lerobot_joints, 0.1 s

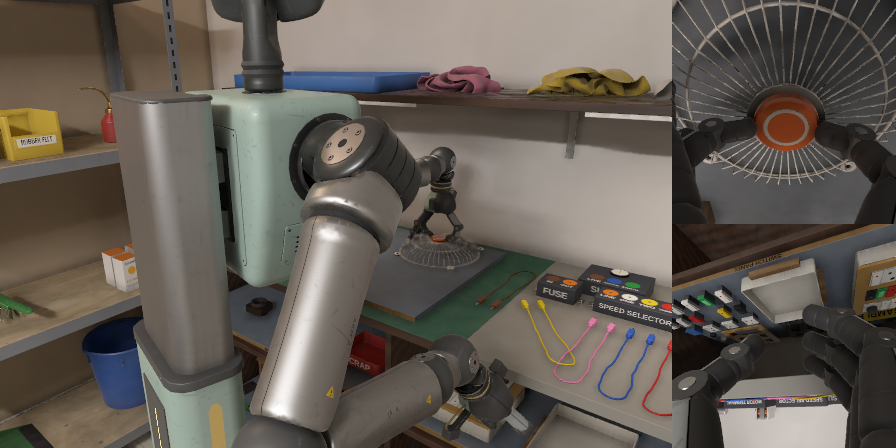R joints -47 23 0 135 -1 -47 -66, 351 -280 744, 64 0 -77, 0 100 0, 29, tips 0 -24 145, 23 23 147, 0 22 147, -23 23 147. L joints 55 2 -1 44 14 -99 89, 730 277 842, 0 0 -100, 26 -97 0, 42, tips 0 32 130, 23 -86 142, 0 -27 130, -23 -81 144. Torso joints 710. Base. Camera -318 -747 1369, 53 79 -31, 83 -56 -2
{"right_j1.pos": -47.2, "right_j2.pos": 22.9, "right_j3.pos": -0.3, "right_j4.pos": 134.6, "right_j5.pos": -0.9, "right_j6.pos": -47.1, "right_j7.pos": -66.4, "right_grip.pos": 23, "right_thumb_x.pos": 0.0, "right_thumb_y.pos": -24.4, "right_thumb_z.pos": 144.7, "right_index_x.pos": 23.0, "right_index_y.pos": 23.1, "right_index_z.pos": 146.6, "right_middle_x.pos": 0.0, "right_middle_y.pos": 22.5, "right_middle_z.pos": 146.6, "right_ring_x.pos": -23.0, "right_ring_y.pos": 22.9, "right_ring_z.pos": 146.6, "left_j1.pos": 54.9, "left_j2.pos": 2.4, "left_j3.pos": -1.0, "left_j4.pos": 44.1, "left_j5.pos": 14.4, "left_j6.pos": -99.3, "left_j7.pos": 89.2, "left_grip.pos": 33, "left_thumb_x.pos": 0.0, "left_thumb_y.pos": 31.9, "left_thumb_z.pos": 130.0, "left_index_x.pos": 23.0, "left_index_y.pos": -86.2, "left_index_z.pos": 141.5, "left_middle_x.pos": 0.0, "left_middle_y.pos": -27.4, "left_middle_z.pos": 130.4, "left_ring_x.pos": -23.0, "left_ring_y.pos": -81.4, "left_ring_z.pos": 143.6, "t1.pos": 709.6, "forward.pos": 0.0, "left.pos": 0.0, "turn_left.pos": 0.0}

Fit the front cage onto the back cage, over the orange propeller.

{"right_j1.pos": -47.3, "right_j2.pos": 22.9, "right_j3.pos": -0.3, "right_j4.pos": 134.6, "right_j5.pos": -0.8, "right_j6.pos": -47.1, "right_j7.pos": -66.4, "right_grip.pos": 24, "right_thumb_x.pos": 0.0, "right_thumb_y.pos": -24.5, "right_thumb_z.pos": 144.6, "right_index_x.pos": 23.0, "right_index_y.pos": 23.1, "right_index_z.pos": 146.6, "right_middle_x.pos": 0.0, "right_middle_y.pos": 22.0, "right_middle_z.pos": 146.5, "right_ring_x.pos": -23.0, "right_ring_y.pos": 23.1, "right_ring_z.pos": 146.0, "left_j1.pos": 55.3, "left_j2.pos": 2.6, "left_j3.pos": -1.5, "left_j4.pos": 45.9, "left_j5.pos": 14.8, "left_j6.pos": -101.4, "left_j7.pos": 89.0, "left_grip.pos": 21, "left_thumb_x.pos": 0.0, "left_thumb_y.pos": 16.5, "left_thumb_z.pos": 122.5, "left_index_x.pos": 23.0, "left_index_y.pos": -83.4, "left_index_z.pos": 142.6, "left_middle_x.pos": 0.0, "left_middle_y.pos": -3.1, "left_middle_z.pos": 118.1, "left_ring_x.pos": -23.0, "left_ring_y.pos": -78.4, "left_ring_z.pos": 144.6, "t1.pos": 709.8, "forward.pos": 0.0, "left.pos": 0.1, "turn_left.pos": 0.0}
